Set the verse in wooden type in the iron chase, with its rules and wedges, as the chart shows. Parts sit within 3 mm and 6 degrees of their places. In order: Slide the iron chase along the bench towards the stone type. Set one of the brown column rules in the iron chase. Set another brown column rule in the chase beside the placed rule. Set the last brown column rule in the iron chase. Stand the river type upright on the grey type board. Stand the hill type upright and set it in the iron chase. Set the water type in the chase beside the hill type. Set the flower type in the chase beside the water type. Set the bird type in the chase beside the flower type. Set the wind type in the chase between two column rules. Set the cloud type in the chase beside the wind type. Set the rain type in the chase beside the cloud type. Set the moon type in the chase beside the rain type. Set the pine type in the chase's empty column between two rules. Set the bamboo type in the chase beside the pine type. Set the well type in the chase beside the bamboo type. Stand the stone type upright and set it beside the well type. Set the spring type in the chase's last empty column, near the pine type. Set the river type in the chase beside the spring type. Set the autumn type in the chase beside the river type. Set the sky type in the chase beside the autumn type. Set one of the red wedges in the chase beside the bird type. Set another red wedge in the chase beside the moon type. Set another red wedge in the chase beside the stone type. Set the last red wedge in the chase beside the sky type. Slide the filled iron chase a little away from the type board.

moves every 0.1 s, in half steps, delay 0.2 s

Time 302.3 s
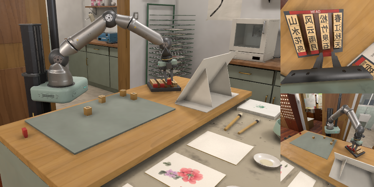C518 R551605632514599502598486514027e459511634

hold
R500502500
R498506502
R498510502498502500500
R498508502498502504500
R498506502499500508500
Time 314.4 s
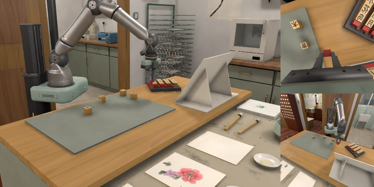C518 R522596596500600500581500559027e444495614

R583500581500528498500
R583500579500528500500
R583500579500530500500
R580502577500528498500
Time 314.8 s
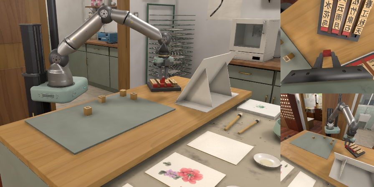C518 R541596614500600500592500539027e456507623

R567502564500522498500
R550504546502518498500
R530518527502510498500
R511534511500504498500
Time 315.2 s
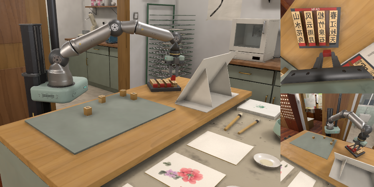C518 R558597630499600499598501519027e469526630

R504536502
R502528500
R500516498
R500506500
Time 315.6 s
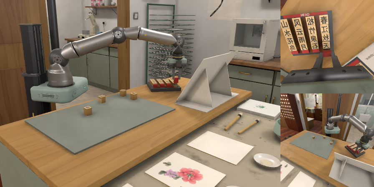C518 R562603634500600500599500514027e472534631

R500500500
hold
hold
hold
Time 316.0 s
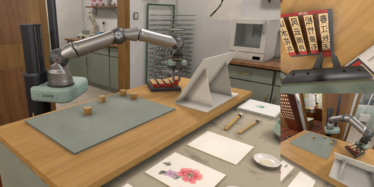C518 R562605634500600500599500514027e472535632

hold
R500504500
R500508502
R500510502
R498510502
R496508502
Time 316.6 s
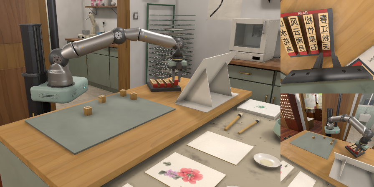C518 R562606634500600500599500514027e472535632

R496508504
R500510502
R500512500
R500512500
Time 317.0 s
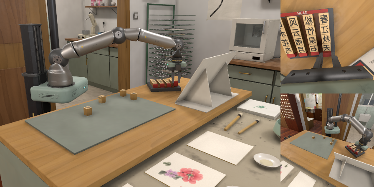C518 R561608635500600500599500514027e472534632

R500510500
R502512500
R500508500
hold
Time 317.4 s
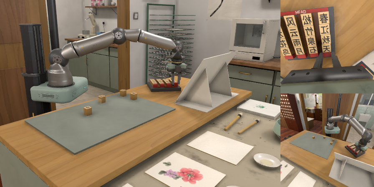C518 R562611635500600500599500514027e472536632

R500500500
hold
hold
R500500500500500500510
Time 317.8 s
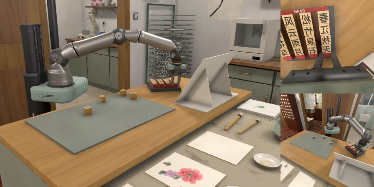C518 R562612635500600500599500514027e472536632

R500500500500500500508
hold
hold
hold
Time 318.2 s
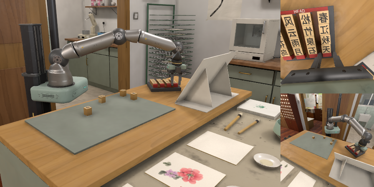C518 R562612635500600500599500514035e473536632

hold
R500484500
R498466500500498500500
R490456501500492500500
R480460504500482500500
